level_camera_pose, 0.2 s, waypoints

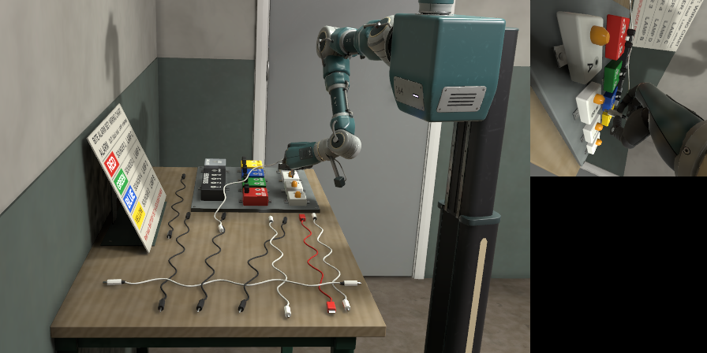R 95 524 1832, -20 50 84, -97 0 -23, 1, tips 18 34 106, 19 56 108, 7 44 66, -10 42 58, -21 41 53. Base. Camera 591, 1 29 96, 100 -3 0
R524631708480550584403500477001t500500500i500500500m500500500r500500500l500500500 B500500500

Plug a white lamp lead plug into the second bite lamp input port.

R524631708479550584403499477000t500503499i501497498
